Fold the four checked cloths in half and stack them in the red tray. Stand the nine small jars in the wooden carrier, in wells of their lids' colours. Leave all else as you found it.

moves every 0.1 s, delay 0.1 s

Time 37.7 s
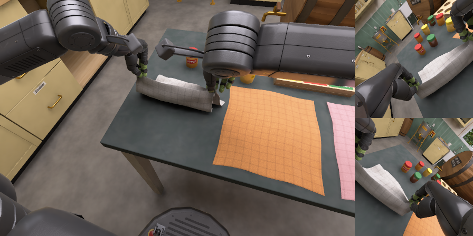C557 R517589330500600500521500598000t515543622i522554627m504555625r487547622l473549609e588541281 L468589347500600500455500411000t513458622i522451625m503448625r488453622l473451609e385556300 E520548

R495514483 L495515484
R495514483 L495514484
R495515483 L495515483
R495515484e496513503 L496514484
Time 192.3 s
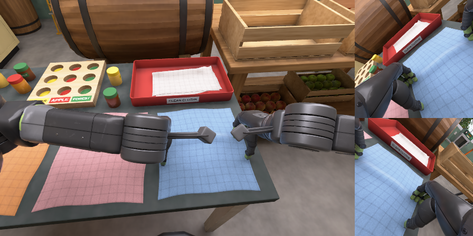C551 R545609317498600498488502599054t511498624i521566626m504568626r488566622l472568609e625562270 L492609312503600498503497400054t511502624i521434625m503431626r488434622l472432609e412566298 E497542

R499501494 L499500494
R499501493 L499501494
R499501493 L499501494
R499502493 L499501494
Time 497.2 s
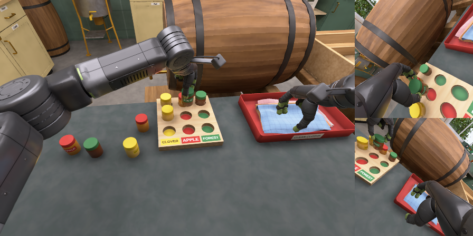C547 R579591334500600500486500599051t514513624i524579625m507580625r490541566l478540559e634555251 L511595370500600500471500404037t515479624i524428625m506427625r490457556l478458551e434557308 E497542

L530504497e529497501
L524510497e521497499
L514516497e515499500
L506517499e507502499
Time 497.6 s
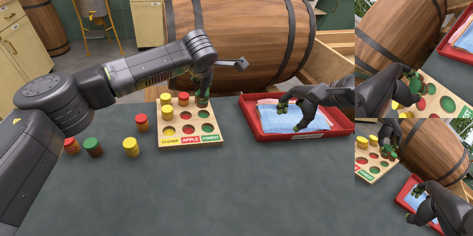C547 R579591334500600500486500599051t514513624i524579625m507580625r490541566l478540559e634555251 L523598369500600500471500404037t515479624i524428625m506427625r490457556l478458551e445556309 E497542

L501517499e502506499
L499515499
L499511499
L499507499
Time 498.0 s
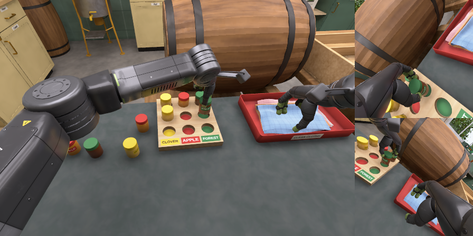C547 R579592334500600500486500599051t514513624i524579625m507580625r490541566l478540559e634555252 L526606369500600500471500404037t515479624i524428625m506427625r490457556l478458551e447559309 E497542

L499503499
hold
hold
hold
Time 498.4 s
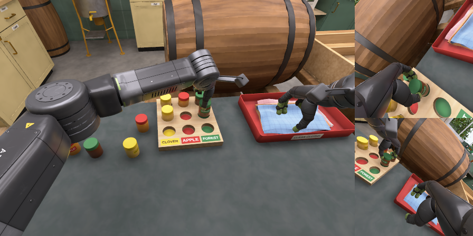C547 R579592334500600500486500599051t514513624i524579625m507580625r490541566l478540559e634555251 L526608369500600500471500404037t515479624i524428625m506427625r490457556l478458551e447560309 E497542

L499499498
L499501498
L499502498
L499502499
L499501499
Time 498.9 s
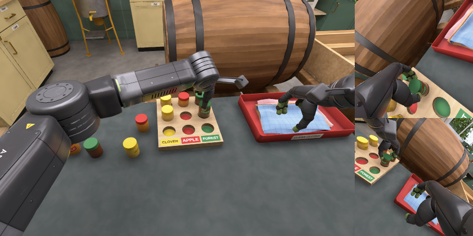C547 R579592334500600500486500599051t514513624i524579625m507580625r490541566l478540559e634555251 L526609369500600500471500404037t515479624i524428625m506427625r490457556l478458551e447560308 E497542

L499502499
L500503499
L500504499
L499504499
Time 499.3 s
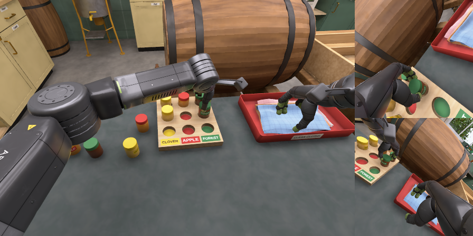C547 R579592334500600500486500599051t514513624i524579625m507580625r490541566l478540559e634555251 L526610369500600500471500404037t515479624i524428625m506427625r490457556l478458551e447561308 E497542

L499504499
L499503499
L499502499
hold
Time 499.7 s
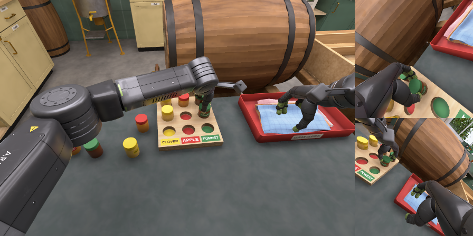C547 R579592334500600500486500599051t514513624i524579625m507580625r490541566l478540559e634555251 L526612369500600500471500404037t515479624i524428625m506427625r490457556l478458551e447562308 E497542

L499500499
hold
hold
L498500499t502484497i499508499m500508498
Lt501495499i500503499m500503499
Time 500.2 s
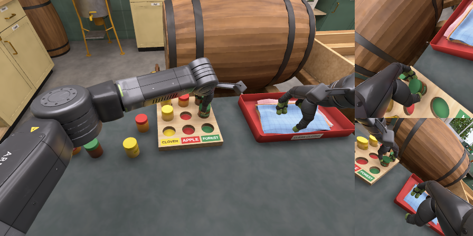C547 R579592334500600500486500599051t514513624i524579625m507580625r490541566l478540559e634555252 L526613369500600500471500404037t515479624i524428625m506427625r490457556l478458551e447563308 E497542

Lt500501500i500499500m500499500
Lt499501500i500499500
Lt499501500i500498500m500498500
Lt500502500i500498500m500497500
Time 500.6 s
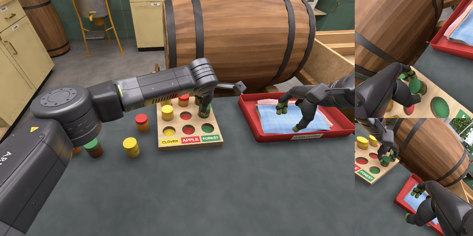C547 R579592334500600500486500599051t514513624i524579625m507580625r490541566l478540559e634555252 L526613369500600500471500404041t515481624i524426625m506425625r490457556l478458551e447563308 E497542

Lt500505500i500495500m500495500r500501501l500501501
Lr500501502
Lr500502506l501502505
Lr500501504l501501504
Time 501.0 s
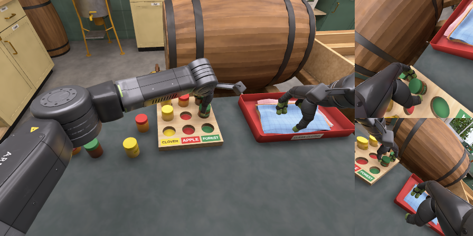C547 R579592334500600500486500599051t514513624i524579625m507580625r490541566l478540559e634555252 L525613369500600500471500404050t515486624i524421625m506421625r490458557l478459552e447563308 E497542

Lm500499500l501501506
Lr500502503
Lr500502503l500501504
Lr500501503l500500502
